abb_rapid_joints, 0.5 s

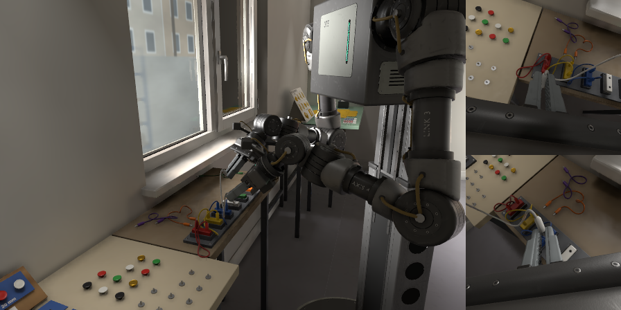R joints -14 6 -26 128 8 -67 -8, 416 -107 892, 67 27 -69, 42 -91 4, 8. L joints 3 23 -51 126 22 -66 11, 430 88 900, 68 -32 -66, -43 -90 0, 8. Torso joints 832. Base. Camera 519 876 1235, -11 -96 -27, -99 12 -2
T_ROB_R: MoveAbsJ [-13.7,6.2,-25.8,128.1,8.2,-66.9,-8.4], vmax, fine, tool0;
T_ROB_R: g_MoveTo 8.0;
T_ROB_L: MoveAbsJ [2.7,23.1,-51.3,126.2,21.5,-65.6,11.0], vmax, fine, tool0;
T_ROB_L: g_MoveTo 8.1;
Set_torso [831.7];
Set_base [0.0,0.0,0.0];

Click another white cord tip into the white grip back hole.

T_ROB_R: MoveAbsJ [-16.0,8.6,-25.2,129.0,-0.8,-61.0,1.4], vmax, fine, tool0;
T_ROB_R: g_MoveTo 0.0;
T_ROB_L: MoveAbsJ [-2.2,25.2,-53.1,128.8,28.0,-61.1,4.8], vmax, fine, tool0;
T_ROB_L: g_MoveTo 0.0;
